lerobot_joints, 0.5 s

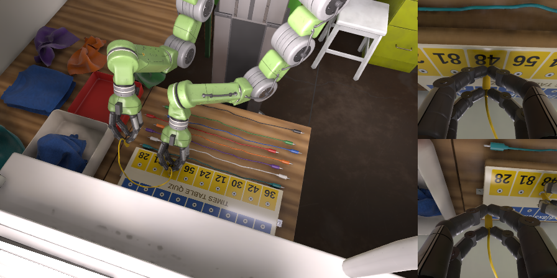R joints 14 -21 51 102 139 134 26, 495 -265 161, 47 4 -88, -9 100 0, 0, tips 18 -5 147, 18 7 147, -18 11 147, -18 -7 147. L joints -46 16 5 96 121 111 93, 515 -113 73, 54 -2 -84, 2 100 -1, 0, tips 18 6 146, 18 -7 146, -18 -11 147, -18 8 146. Torso joints 662. Base. Camera 845 95 942, -47 -12 -88, -29 96 2
{"right_j1.pos": 14.3, "right_j2.pos": -20.6, "right_j3.pos": 51.0, "right_j4.pos": 102.2, "right_j5.pos": 139.4, "right_j6.pos": 133.8, "right_j7.pos": 25.7, "right_grip.pos": 0, "right_thumb_x.pos": 18.3, "right_thumb_y.pos": -5.2, "right_thumb_z.pos": 147.1, "right_index_x.pos": 18.4, "right_index_y.pos": 6.8, "right_index_z.pos": 147.0, "right_middle_x.pos": -18.4, "right_middle_y.pos": 11.1, "right_middle_z.pos": 147.4, "right_ring_x.pos": -18.4, "right_ring_y.pos": -7.1, "right_ring_z.pos": 147.0, "left_j1.pos": -45.8, "left_j2.pos": 15.6, "left_j3.pos": 4.8, "left_j4.pos": 96.0, "left_j5.pos": 121.4, "left_j6.pos": 111.4, "left_j7.pos": 93.3, "left_grip.pos": 0, "left_thumb_x.pos": 18.3, "left_thumb_y.pos": 5.9, "left_thumb_z.pos": 146.4, "left_index_x.pos": 18.4, "left_index_y.pos": -6.9, "left_index_z.pos": 146.0, "left_middle_x.pos": -18.4, "left_middle_y.pos": -10.6, "left_middle_z.pos": 146.6, "left_ring_x.pos": -18.4, "left_ring_y.pos": 7.6, "left_ring_z.pos": 146.1, "t1.pos": 662.0, "forward.pos": 0.0, "left.pos": 0.0, "turn_left.pos": 0.0}

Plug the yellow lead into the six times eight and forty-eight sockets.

{"right_j1.pos": 14.4, "right_j2.pos": -20.1, "right_j3.pos": 51.0, "right_j4.pos": 101.7, "right_j5.pos": 139.4, "right_j6.pos": 133.9, "right_j7.pos": 25.5, "right_grip.pos": 0, "right_thumb_x.pos": 18.3, "right_thumb_y.pos": -1.1, "right_thumb_z.pos": 145.5, "right_index_x.pos": 18.4, "right_index_y.pos": -0.2, "right_index_z.pos": 144.2, "right_middle_x.pos": -18.4, "right_middle_y.pos": 4.1, "right_middle_z.pos": 144.5, "right_ring_x.pos": -18.4, "right_ring_y.pos": -1.4, "right_ring_z.pos": 144.2, "left_j1.pos": -45.9, "left_j2.pos": 15.4, "left_j3.pos": 3.1, "left_j4.pos": 94.3, "left_j5.pos": 123.7, "left_j6.pos": 107.2, "left_j7.pos": 96.8, "left_grip.pos": 0, "left_thumb_x.pos": 18.3, "left_thumb_y.pos": 3.0, "left_thumb_z.pos": 145.1, "left_index_x.pos": 18.4, "left_index_y.pos": -2.7, "left_index_z.pos": 144.2, "left_middle_x.pos": -18.4, "left_middle_y.pos": -5.2, "left_middle_z.pos": 144.8, "left_ring_x.pos": -18.4, "left_ring_y.pos": 2.9, "left_ring_z.pos": 144.4, "t1.pos": 661.6, "forward.pos": 0.0, "left.pos": 0.0, "turn_left.pos": 0.0}
